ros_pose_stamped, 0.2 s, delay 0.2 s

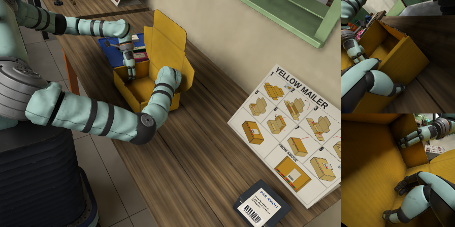R 592 -34 28, 34 -1 -94, 1 100 -1, 45, tips 13 10 104, 18 68 105, 4 69 105. L 505 145 22, 0 0 -100, -1 100 0, 6, tips 13 -39 103, 17 -58 104, 4 -58 105. Base. Camera 119 -759 776, 42 57 -70, 87 -48 12
right_pose: {position: {x: 0.5918, y: -0.0338, z: 0.0284}, orientation: {x: 0.002, y: 0.985, z: -0.004, w: 0.170}}
right_gripper: {position: 0.0453}
right_thumb: {thumb_x: 0.0127, thumb_y: 0.0103, thumb_z: 0.1043}
right_index: {index_x: 0.0183, index_y: 0.0678, index_z: 0.1052}
right_middle: {middle_x: 0.0037, middle_y: 0.0685, middle_z: 0.1052}
left_pose: {position: {x: 0.5055, y: 0.1448, z: 0.0223}, orientation: {x: 0.003, y: -1.000, z: -0.001, w: 0.001}}
left_gripper: {position: 0.0056}
left_thumb: {thumb_x: 0.0127, thumb_y: -0.0395, thumb_z: 0.1033}
left_index: {index_x: 0.0173, index_y: -0.0576, index_z: 0.1043}
left_middle: {middle_x: 0.0036, middle_y: -0.0577, middle_z: 0.1046}
base: {forward: 0.0000, left: 0.0000, turn_left: 0.000}

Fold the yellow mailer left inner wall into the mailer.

right_pose: {position: {x: 0.5886, y: -0.0369, z: 0.0304}, orientation: {x: 0.003, y: 0.985, z: -0.001, w: 0.172}}
right_gripper: {position: 0.0450}
left_pose: {position: {x: 0.5019, y: 0.1417, z: 0.0245}, orientation: {x: 0.002, y: -1.000, z: 0.001, w: 0.001}}
left_gripper: {position: 0.0000}
left_thumb: {thumb_x: 0.0137, thumb_y: -0.0494, thumb_z: 0.0992}
left_index: {index_x: 0.0172, index_y: -0.0544, index_z: 0.1041}
left_middle: {middle_x: 0.0036, middle_y: -0.0553, middle_z: 0.1038}
base: {forward: 0.0045, left: 0.0049, turn_left: 0.000}
